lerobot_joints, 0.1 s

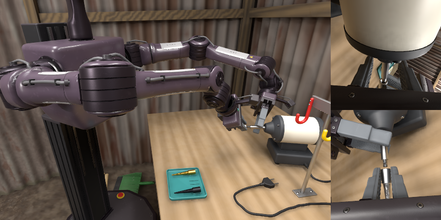R joints 99 5 -102 81 -39 -5 -20, 563 208 126, 36 59 -72, 26 -81 -53, 15. L joints 98 41 -116 53 -52 72 -50, 613 230 119, -6 -84 -55, 17 -55 82, 40. Torso joints 616. Base. Camera 622 -480 485, -44 80 -42, 88 47 -2
{"right_j1.pos": 98.5, "right_j2.pos": 4.7, "right_j3.pos": -101.7, "right_j4.pos": 81.2, "right_j5.pos": -38.8, "right_j6.pos": -5.0, "right_j7.pos": -20.1, "right_grip.pos": 14, "left_j1.pos": 97.8, "left_j2.pos": 41.5, "left_j3.pos": -116.2, "left_j4.pos": 53.1, "left_j5.pos": -51.8, "left_j6.pos": 72.1, "left_j7.pos": -49.9, "left_grip.pos": 37, "t1.pos": 616.2, "forward.pos": 0.0, "left.pos": 0.0, "turn_left.pos": 0.0}

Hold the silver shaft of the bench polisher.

{"right_j1.pos": 98.5, "right_j2.pos": 4.7, "right_j3.pos": -101.6, "right_j4.pos": 81.2, "right_j5.pos": -38.8, "right_j6.pos": -5.0, "right_j7.pos": -20.0, "right_grip.pos": 0, "left_j1.pos": 97.7, "left_j2.pos": 41.4, "left_j3.pos": -116.2, "left_j4.pos": 53.1, "left_j5.pos": -51.8, "left_j6.pos": 72.2, "left_j7.pos": -49.9, "left_grip.pos": 0, "t1.pos": 616.2, "forward.pos": -0.2, "left.pos": 0.0, "turn_left.pos": 0.0}
